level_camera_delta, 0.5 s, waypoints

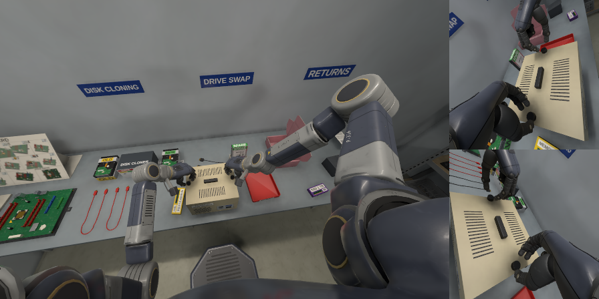R 40 654 353, -1 100 0, -75 -1 66, 27, tips 15 26 124, 24 68 125, 6 68 125, -10 41 66, -21 39 60. L -175 657 320, 0 100 0, -68 0 -73, 27, tips 15 -26 124, 24 -67 125, 6 -68 125, -10 -40 66, -22 -39 59. Base. Head -10 52. Camera 1679, 0 79 61, 100 0 0

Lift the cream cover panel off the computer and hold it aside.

R500502500499614499501t500500500i500500500m500501500l499500499 L499501501500577499499t500500500m500500500r500500500l501499500 B500500500 E500500
